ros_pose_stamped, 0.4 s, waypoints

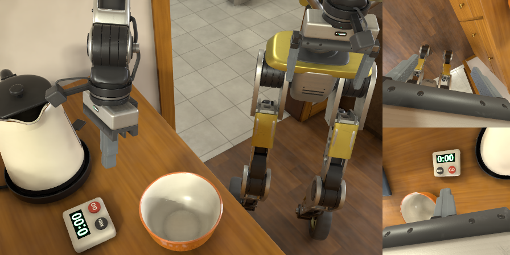R 528 -412 140, 32 -6 -95, -65 -74 -17, 0. L 337 -52 229, 0 0 -100, 0 -100 0, 110. Camera 929 -184 675, -68 -13 -72, -19 98 0
right_pose: {position: {x: 0.5276, y: -0.4118, z: 0.1396}, orientation: {x: -0.918, y: 0.362, z: -0.160, w: 0.032}}
right_gripper: {position: 0.0000}
left_pose: {position: {x: 0.3374, y: -0.0521, z: 0.2293}, orientation: {x: -1.000, y: 0.000, z: 0.000, w: 0.000}}
left_gripper: {position: 0.1100}

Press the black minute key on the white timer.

right_pose: {position: {x: 0.5877, y: -0.4231, z: 0.0980}, orientation: {x: -0.842, y: 0.489, z: -0.221, w: 0.047}}
